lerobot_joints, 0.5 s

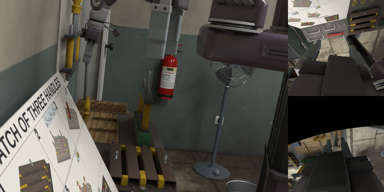R joints 4 58 17 59 5 37 -30, 608 -212 199, 14 5 -99, 37 -93 1, 32. L joints 65 9 6 141 1 23 -66, 165 408 337, 1 0 -100, 0 -100 0, 94. Torso joints 936. Camera 33 987 386, 25 -94 -23, -95 -29 13
{"right_j1.pos": 3.8, "right_j2.pos": 58.3, "right_j3.pos": 16.6, "right_j4.pos": 59.5, "right_j5.pos": 5.3, "right_j6.pos": 37.5, "right_j7.pos": -29.6, "right_grip.pos": 34, "left_j1.pos": 65.1, "left_j2.pos": 9.5, "left_j3.pos": 5.9, "left_j4.pos": 141.4, "left_j5.pos": 1.0, "left_j6.pos": 22.8, "left_j7.pos": -66.1, "left_grip.pos": 100, "t1.pos": 935.8}

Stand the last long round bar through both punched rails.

{"right_j1.pos": 3.7, "right_j2.pos": 60.2, "right_j3.pos": 16.4, "right_j4.pos": 58.1, "right_j5.pos": 5.3, "right_j6.pos": 37.3, "right_j7.pos": -30.1, "right_grip.pos": 34, "left_j1.pos": 65.1, "left_j2.pos": 9.5, "left_j3.pos": 5.9, "left_j4.pos": 141.4, "left_j5.pos": 1.0, "left_j6.pos": 22.7, "left_j7.pos": -66.1, "left_grip.pos": 100, "t1.pos": 935.8}
